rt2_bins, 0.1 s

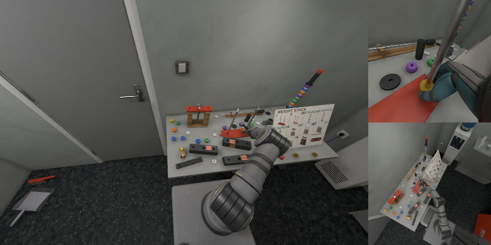R 543 -392 28, 44 17 -88, 37 -93 0, 28, tips 12 16 104, 17 56 106, 3 58 105. Base. Camera 17 148 790, 66 -8 -75, -12 -99 0

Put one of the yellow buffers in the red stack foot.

0 127 128 133 128 128 128 158 128 127 128 128 128 128 128 128 128 128 128 128
